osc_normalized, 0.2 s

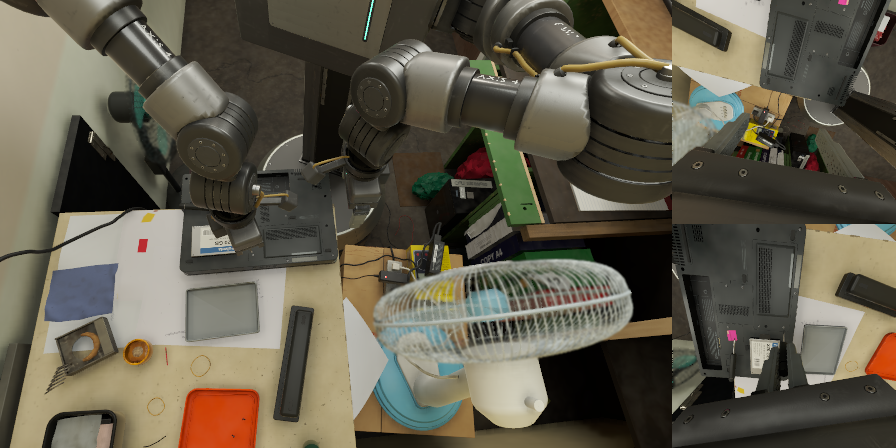R 498 -16 879, 0 0 -100, 73 68 0, 10. L 371 148 927, 0 -1 -100, -91 -42 0, 92. Base. Camera 681 157 1529, -38 -3 -92, -32 94 10

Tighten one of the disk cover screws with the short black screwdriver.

[-0.005, 0.000, -0.033, 0.000, 0.000, 0.000, 1.00, 0.000, 0.000, 0.000, 0.000, 0.000, 0.000, -0.68, 0.000, 0.000, 0.000]
